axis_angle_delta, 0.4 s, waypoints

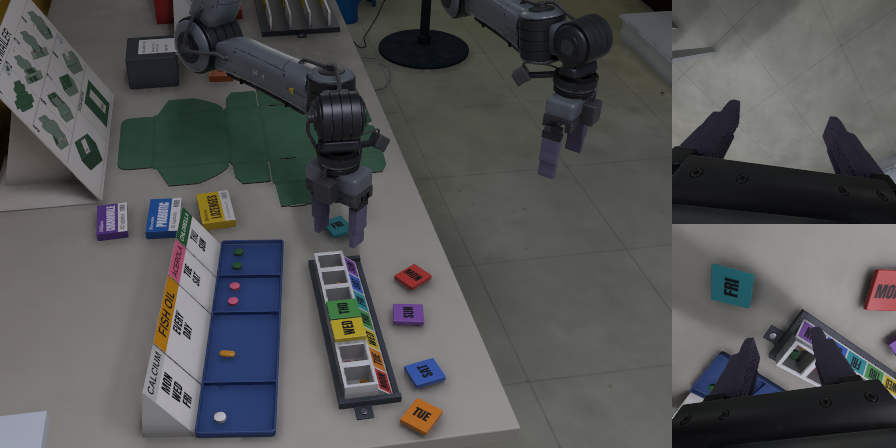R 266 -336 862, 0 0 -100, 100 2 0, 59. L 493 -17 929, 0 0 -100, 0 100 0, 94. Base. Camera 925 -1210 1669, -49 64 -59, 80 61 0

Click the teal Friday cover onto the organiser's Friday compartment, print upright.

right position: -4.9 5.9 -2.8; rotation: 0.01 0.01 -1.00 23.7
left position: 0.0 0.0 0.0
base: 0.0 0.0 0.0
